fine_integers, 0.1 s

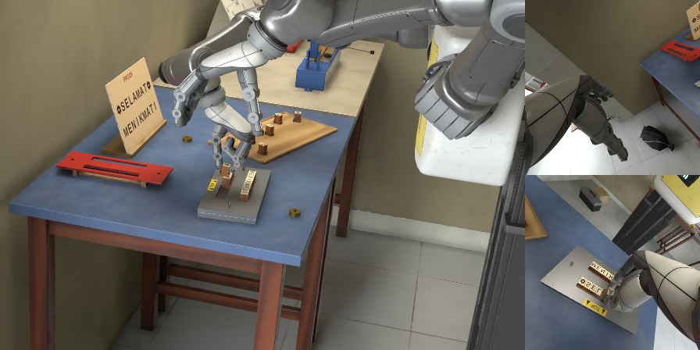R 524 -30 73, 14 1 -99, -99 -7 -14, 4, tips 16 36 134, 18 63 135, 7 48 68, -11 47 60. L 445 400 333, 0 0 -100, -100 0 0, 104, tips 9 10 133, 25 -112 135, 6 -113 135, -11 -113 131. Base. Camera 152 1683 815, 15 -90 -40, -97 -21 9
52443,-3024,7290,-22240,20653,-1454,393,1610,3551,13387,1768,6293,13514,732,4836,6758,-1066,4694,6007,44544,40039,33253,22207,-22186,-20,10370,876,997,13307,2488,-11245,13485,649,-11258,13531,-1133,-11323,13129,0,0,0

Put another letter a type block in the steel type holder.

52420,-2910,6054,-21901,21015,-1356,0,1790,5343,12809,2020,4607,12871,730,4836,6745,-1065,4702,6009,44553,40042,33248,22206,-22184,-21,10370,876,997,13307,2488,-11245,13485,649,-11258,13531,-1133,-11323,13129,0,-2,-1
